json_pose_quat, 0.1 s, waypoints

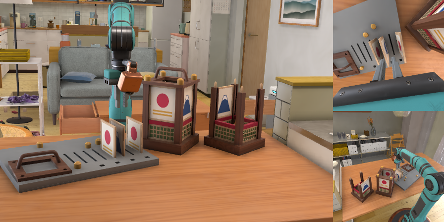R 521 -176 196, 0 0 -100, -5 100 0, 18. Camera 1846 -696 519, -86 45 -24, 46 89 3
{"arm": {"position": [0.521, -0.176, 0.196], "rotation": [0.000, -0.025, 1.000, 0.002], "gripper": 0.018}}

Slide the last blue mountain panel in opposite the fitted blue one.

{"arm": {"position": [0.521, -0.192, 0.157], "rotation": [0.002, -0.045, 0.999, 0.002]}}
